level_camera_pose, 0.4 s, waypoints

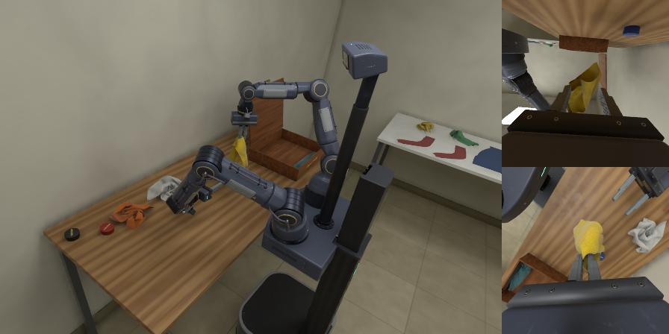R 30 656 1235, 0 100 0, -98 0 -19, 9. L -80 834 1115, 59 6 81, -81 -1 59, 55. Base. Camera 1006, 6 55 83, 99 -11 0
R508664559500600500402500481009 L480708529559506581419499559055 B500500500

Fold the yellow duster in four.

R507661559500600500409500459005 L481708531559497581419500559055
